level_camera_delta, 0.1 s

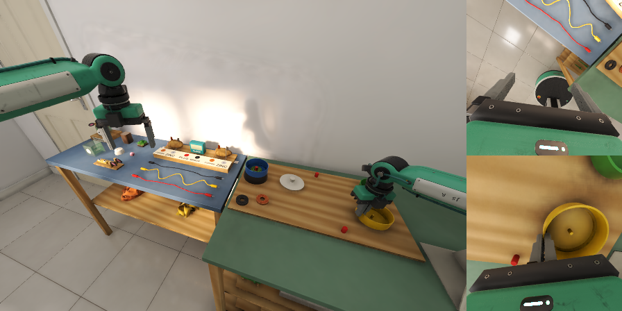R 477 540 412, 0 100 1, 100 0 0, 3. L -314 272 462, 0 100 0, 100 0 9, 110. Base. Camera 587, 0 56 83, 100 0 0

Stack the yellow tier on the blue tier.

R478483513500500500497 L500500500500500500500 B500500500
